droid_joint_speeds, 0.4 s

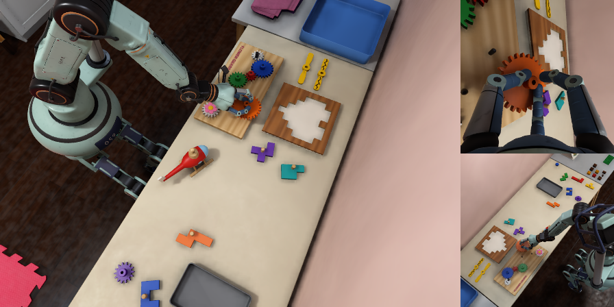R joints -26 22 125 -16 -31 62, 484 304 105, 63 52 -58, 77 -49 41, 18, tips 0 -20 147, 11 6 143, -16 11 147. Torso joints 149. Base. Camera 683 -237 982, -17 35 -92, 88 47 2

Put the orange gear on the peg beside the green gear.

[-0.34, 0.09, 0.03, 0.48, -0.10, -0.31, 0.97, 0.000, 0.000, 0.000, 0.000, 0.000, 0.000, 0.000, 0.000, 0.000, 0.000, 0.000, 0.000, 0.000]
